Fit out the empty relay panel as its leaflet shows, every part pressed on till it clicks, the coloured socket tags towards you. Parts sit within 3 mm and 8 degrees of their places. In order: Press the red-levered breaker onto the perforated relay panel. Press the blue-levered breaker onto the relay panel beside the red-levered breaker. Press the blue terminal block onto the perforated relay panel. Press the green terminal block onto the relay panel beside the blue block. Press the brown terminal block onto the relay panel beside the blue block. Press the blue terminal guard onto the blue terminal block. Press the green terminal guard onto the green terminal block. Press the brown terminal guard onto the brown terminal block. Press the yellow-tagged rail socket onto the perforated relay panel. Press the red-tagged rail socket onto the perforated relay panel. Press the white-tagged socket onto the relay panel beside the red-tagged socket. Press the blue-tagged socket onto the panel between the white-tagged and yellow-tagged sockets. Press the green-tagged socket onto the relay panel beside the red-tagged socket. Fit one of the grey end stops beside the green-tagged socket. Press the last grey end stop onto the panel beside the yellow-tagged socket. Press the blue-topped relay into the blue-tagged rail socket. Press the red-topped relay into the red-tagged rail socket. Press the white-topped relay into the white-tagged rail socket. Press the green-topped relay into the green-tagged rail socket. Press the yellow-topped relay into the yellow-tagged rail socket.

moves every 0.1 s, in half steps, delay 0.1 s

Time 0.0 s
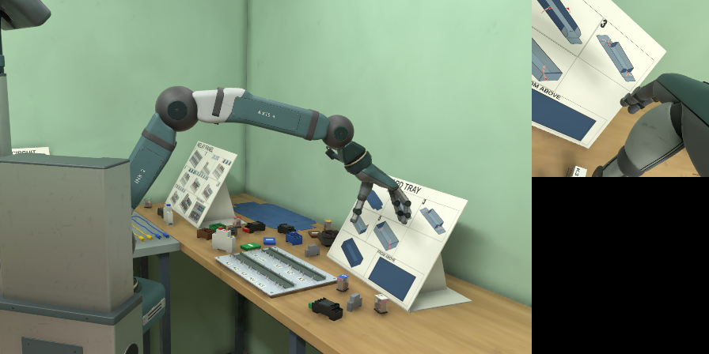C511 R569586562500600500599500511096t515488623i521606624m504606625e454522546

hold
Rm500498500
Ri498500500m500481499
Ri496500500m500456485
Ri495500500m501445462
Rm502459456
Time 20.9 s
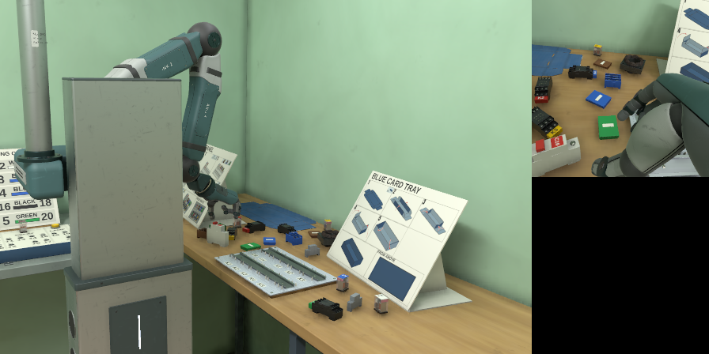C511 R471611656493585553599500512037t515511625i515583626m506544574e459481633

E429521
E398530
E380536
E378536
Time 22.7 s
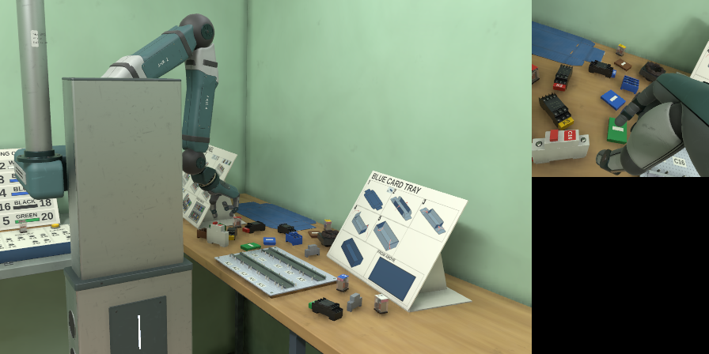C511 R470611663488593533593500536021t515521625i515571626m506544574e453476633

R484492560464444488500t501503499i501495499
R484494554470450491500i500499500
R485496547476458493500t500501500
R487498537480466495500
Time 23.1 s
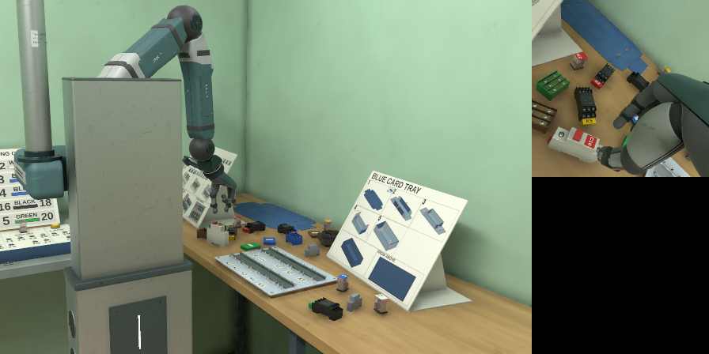C511 R468610674488599504573506568017t515524624i515568625m506544574e445470635

R489498526487476496500
R493498513494488497500
hold
hold
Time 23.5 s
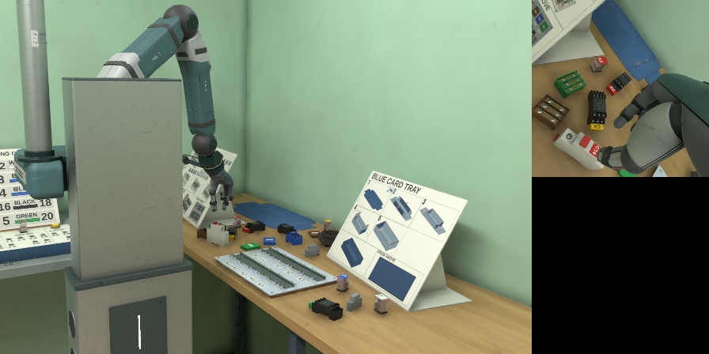C511 R466609678491599494562510578017t515524625i515569626m506544574e442469637

R499500501500500500500
R499504501
R496524499
R493546496
R494554497
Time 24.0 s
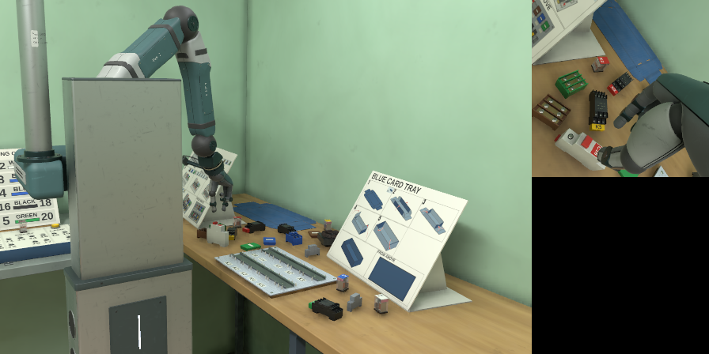C511 R466611678491599494562510578017t515524625i515569626m506544574e443471638

R497552497
R499542499500500500500
R499530499
R500516500
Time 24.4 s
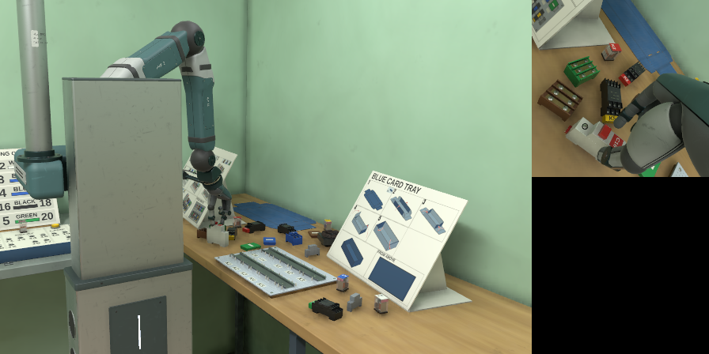C511 R465622678491599494562511578017t515524625i515569626m506544574e446480643

hold
hold
hold
Rt500506500i500493500
hold
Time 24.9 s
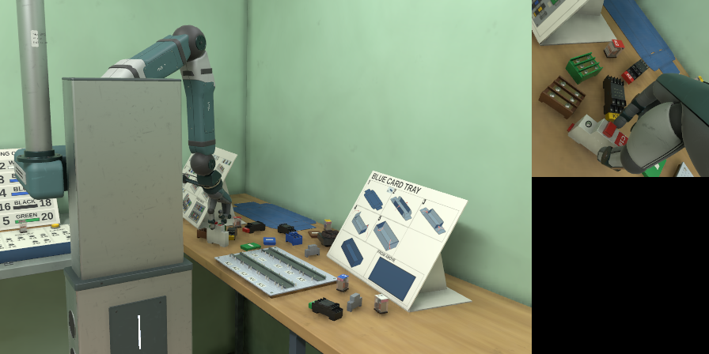C511 R465624678491599494562510578017t515524625i515569626m506544574e447482644

Rt500506500i500493500
Rt500505500i501493500
Rt500505500i501493500
Rt500501499i500497499
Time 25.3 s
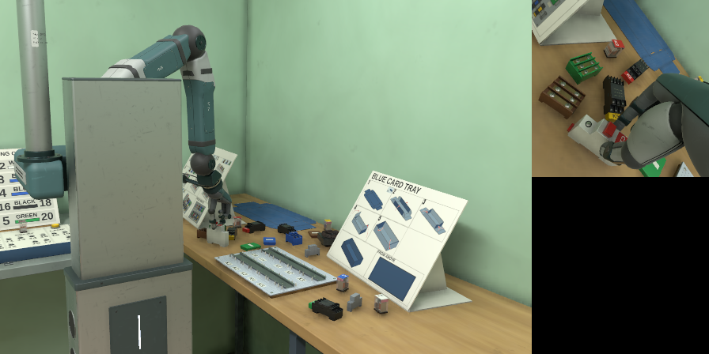C511 R465624678491599494562510578007t515530625i515562626m506544574e446482644

Rt500505498i501494497m500500499
Rt500506498i501493497m500500497
R499498501497492497500t501507498
R499498501493480490500m500500497
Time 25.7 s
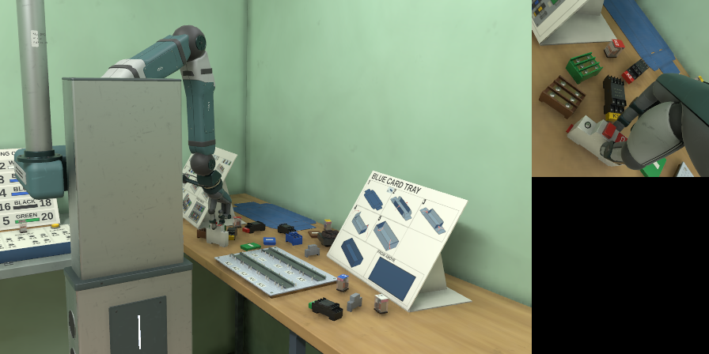C511 R465625678491599494562511578006t515530624i516560625m506544573e447482644

R497500503490466485500m500500497
R494500503488456478500
R493500502488450475500t500506499m500500497
R492500500491450472500
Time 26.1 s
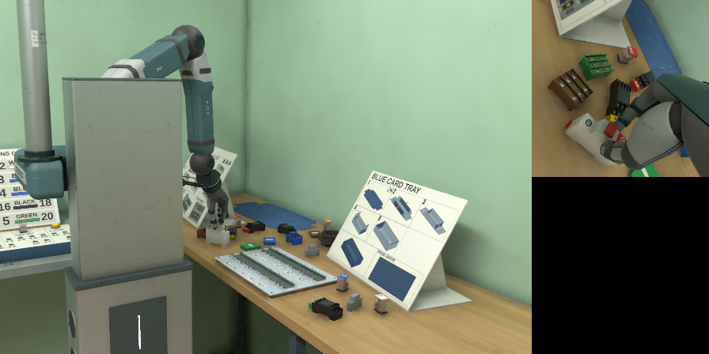C511 R465624678504599487543510590006t516531624i516560625m506544569e445482645

R492502500492450470500
R493502499495452468500
R493502499496454466500
R491502497499456466500
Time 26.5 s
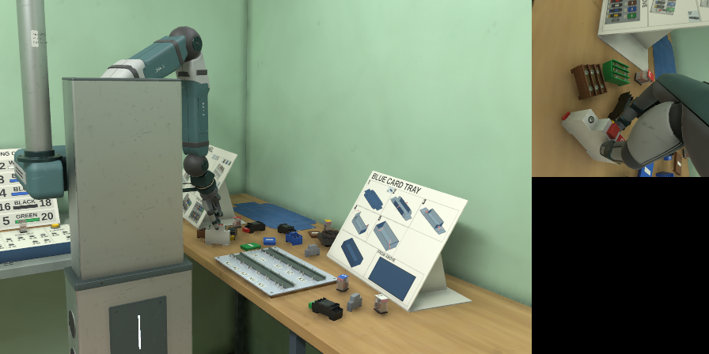C511 R464625678532594487509510599006t515531625i516560625m506544567e443483647

R494504497502464469500
R496504496504474473500
R497504497504482482500
R499504499
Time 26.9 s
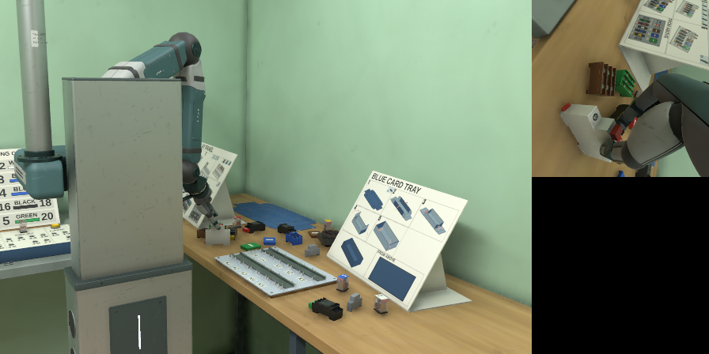C511 R464625678555584500485510598006t515531625i516560625m506544567e442487650

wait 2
Rt500503499i500497499
R500500500t500499500i500499500
Rt500498500i500502500
R500496500500500500500t500496500i500504500
R500472500t500490500i500512500m500500502
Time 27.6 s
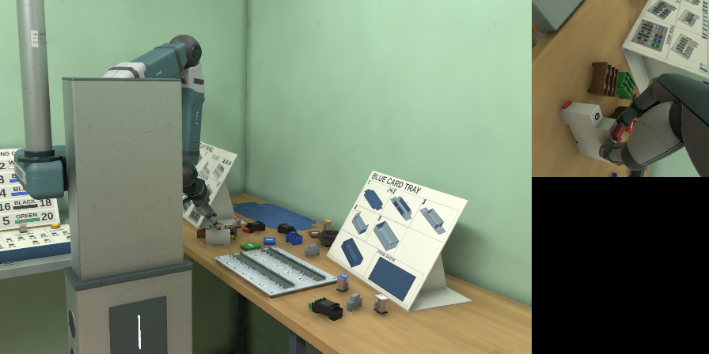C511 R464625678558582502482510598009t515529625i516561626m506544567e442488650

R501448499501504501500t500481500i500522500m500499503
R504446496507518513500t500485500m500499505
R511458491515536525500i500511500m500500505
R518470484522548532500
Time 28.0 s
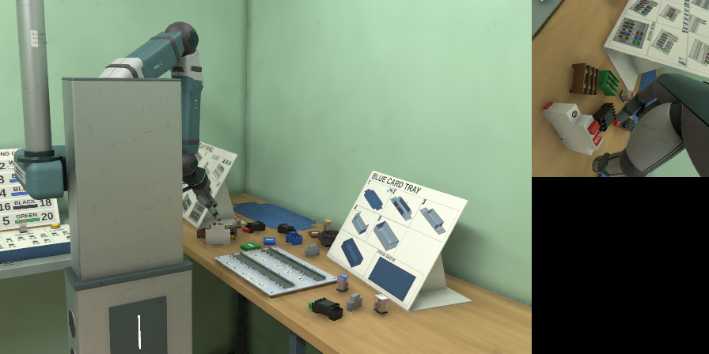C511 R464615677552585500490505599035t515512625i516582626m506543571e441480646

R524478475525556535500
R525488466526558536500
R528492463526558533500
R529496458528558532500
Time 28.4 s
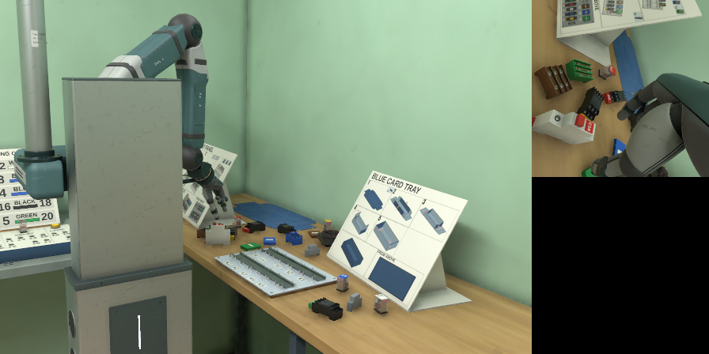C511 R468612671528596501532490594038t515510625i515583626m506544574e444475640

R527496457528558532500
R526498456529558531500
R524498454530558529500
R523498453530558529500
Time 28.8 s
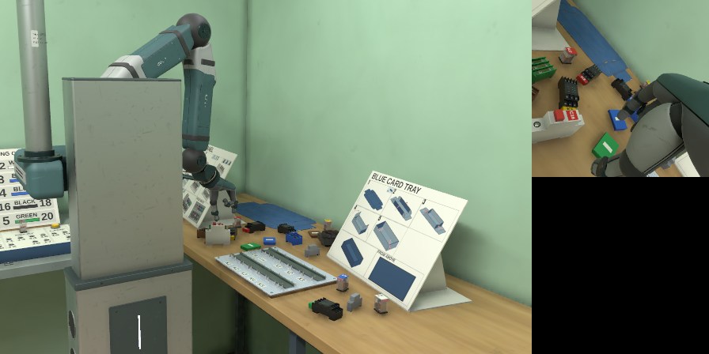C511 R472611663507599515572485568038t515510625i515583626m506544574e451475635

R519500454533558529500
R516500457535556528500
R513502463533552526500
R509502476530544523500
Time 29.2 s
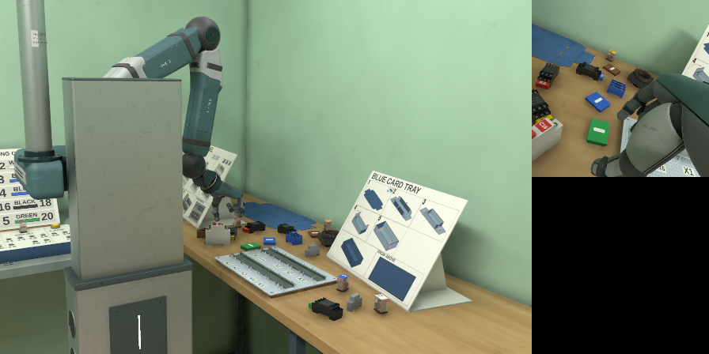C511 R475611655497592538596491528038t515510625i515583626m506544574e458478631

R505502483524534521500
R503502491514520511500
R501500496
hold
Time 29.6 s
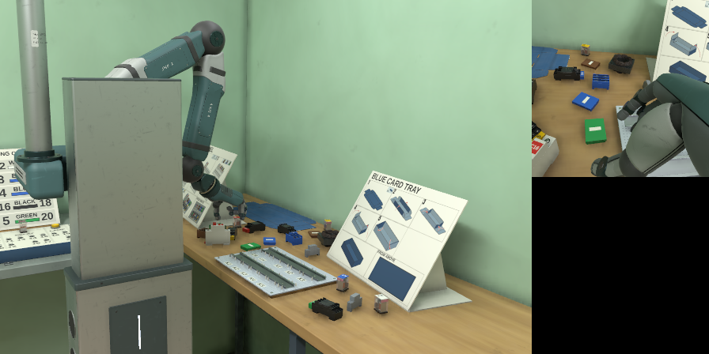C511 R476611652496585553600500506038t515510625i515583626m506544574e461481629

hold
B501500500
B510500500
B525500500
B538500500
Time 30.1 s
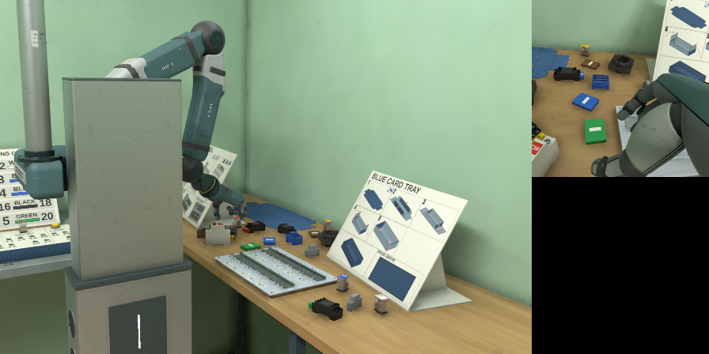C511 R476610653496585553600500506038t515510625i515583626m506544574e460481630

B544500500
B540500500
B527500500
hold
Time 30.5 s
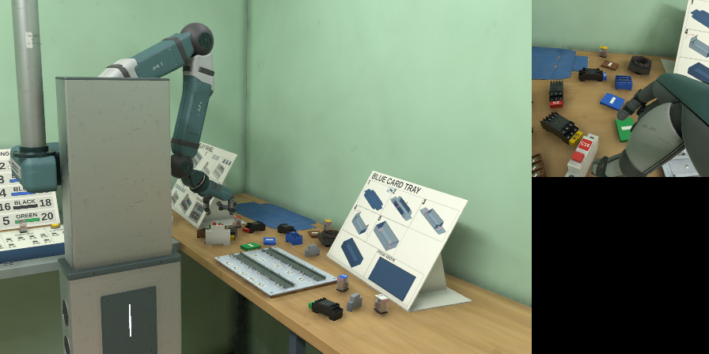C511 R466611669497585552600500506038t515510625i515583626m506544574e451481645

hold
hold
hold
hold
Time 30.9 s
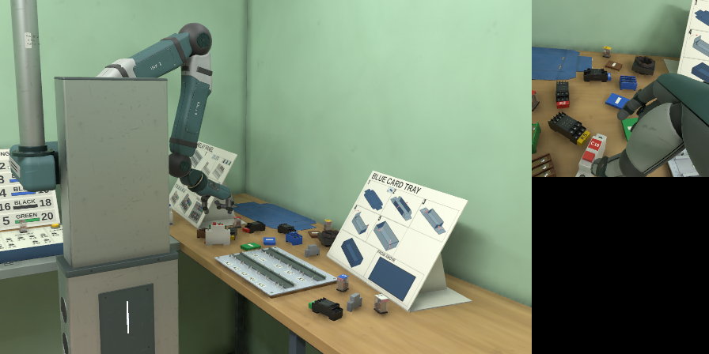C511 R466611670496585553600500506038t515510625i515583626m506544574e450481647

hold
hold
hold
hold
